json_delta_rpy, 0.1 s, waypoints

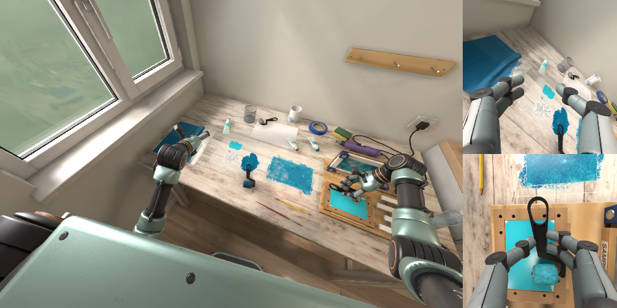R 543 -411 65, -2 32 -95, 99 -14 -7, 13, tips 0 -14 145, 12 17 145, -12 16 146. L 560 273 234, 87 6 -49, 31 -84 45, 50, tips 0 34 145, 12 -33 146, -12 -33 147. Base. Head 14 52. Camera 126 18 726, 60 15 -79, 24 -97 0

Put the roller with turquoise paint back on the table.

{"right": {"position": {"x": -8.5, "y": -48.5, "z": 5.0}, "rotation": {"roll": -0.1, "pitch": -0.3, "yaw": -0.3}, "grip": 0.00, "thumb": {"thumb_x": 0.0, "thumb_y": 28.8, "thumb_z": -16.8}, "index": {"index_x": 0.0, "index_y": -25.5, "index_z": -12.3}, "middle": {"middle_x": 0.0, "middle_y": -21.2, "middle_z": -8.3}}, "left": {"position": {"x": 0.2, "y": 0.2, "z": -0.2}, "rotation": {"roll": -0.2, "pitch": 0.3, "yaw": -0.1}, "thumb": {"thumb_x": 0.0, "thumb_y": 0.7, "thumb_z": 0.0}, "index": {"index_x": 0.0, "index_y": -0.9, "index_z": -0.1}, "middle": {"middle_x": 0.0, "middle_y": 0.2, "middle_z": 0.0}}, "base": {"forward": 0.3, "left": 0.3, "turn_left": 0.0}, "head": {"pan": -0.4, "tilt": 0.2}}
